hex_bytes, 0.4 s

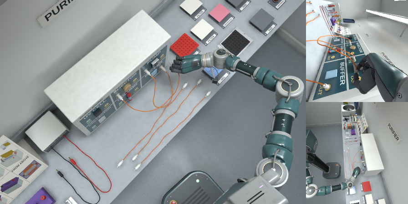R 98 1289 546, -76 56 34, -64 -50 -59, 3, tips 18 34 107, 18 57 109, 6 45 62, -10 43 55, -22 42 50. Base. Camera 1483, 1 96 28, 100 -1 0

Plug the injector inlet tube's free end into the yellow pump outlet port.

7018348F87C080A7F9FF77E27588867D988688780080080080280E7F87FB8067F3800800800
